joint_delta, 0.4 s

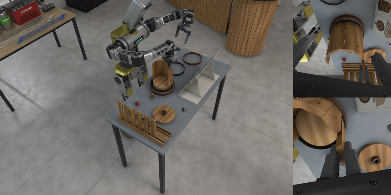R joints 105 11 -97 95 -77 85 -4, 396 25 271, 3 0 -100, 100 -4 3, 11. L joints 93 71 -64 112 -58 106 124, 336 263 382, -11 -33 -94, 95 -31 0, 110. Torso joints 475. Base. Camera 1235 -1187 1499, -46 51 -73, 77 63 -6

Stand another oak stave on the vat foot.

R476491481499475478507489 B500500500
